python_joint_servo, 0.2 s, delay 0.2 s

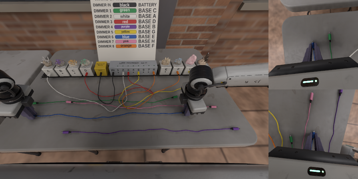R joints 98 48 -120 120 -102 79 161, 375 -264 14, 1 -22 -98, -100 -3 0, 11. L joints 88 83 -108 110 -112 81 127, 356 507 15, -3 29 -96, 99 10 0, 11. Torso joints 284. Base. Head 0 53. Camera 144 0 505, 61 0 -79, 0 -100 0
right.servo_j([1.703, 0.845, -2.088, 2.087, -1.782, 1.373, 2.812])
right.gripper.move(0.011)
left.servo_j([1.531, 1.456, -1.881, 1.924, -1.951, 1.421, 2.225])
left.gripper.move(0.011)
torso.move(0.284)
base.move(0.000, 0.000, 0.000)
head.move(0.001, 0.919)

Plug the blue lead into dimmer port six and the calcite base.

right.servo_j([1.730, 0.862, -2.072, 2.108, -1.764, 1.392, 2.785])
right.gripper.move(0.000)
left.servo_j([1.558, 1.466, -1.848, 1.949, -1.932, 1.467, 2.199])
left.gripper.move(0.000)
head.move(0.004, 0.919)
